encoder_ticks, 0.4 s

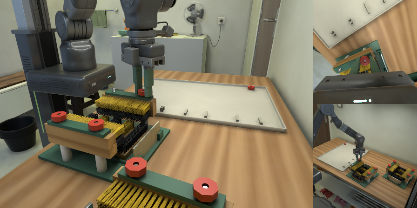R joints 28 45 84 0 51 -93, 488 -302 118, 0 0 -100, 91 -42 0, 27. Torso joints 434. Base. Camera 692 -799 301, -30 88 -38, 95 32 -1
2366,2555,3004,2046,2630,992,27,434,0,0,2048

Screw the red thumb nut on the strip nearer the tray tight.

2369,2554,3005,2052,2629,1534,16,435,0,0,2048
